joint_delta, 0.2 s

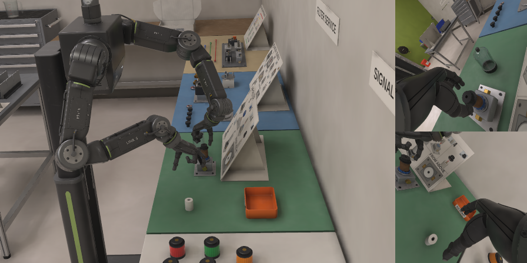R joints -16 38 -14 130 19 -65 21, 371 -209 182, 0 0 -100, 97 26 0, 81, tips 13 -11 103, 20 89 104, 5 90 105, -8 34 56, -18 33 50. L joints 80 3 -132 66 -63 80 21, 419 84 130, 0 -1 -100, 84 -55 1, 44, tips 13 -11 104, 20 -67 105, 5 -68 105, -8 -34 55, -18 -33 50. Torso joints 919. Base. Camera 482 -1682 1002, -4 90 -42, 100 3 -5

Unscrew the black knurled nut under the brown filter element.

R500500500501501499500500t500500500r500500500l500500500 L526452451584349494358499t500500500i500499500m500500500l500500500 B500500500
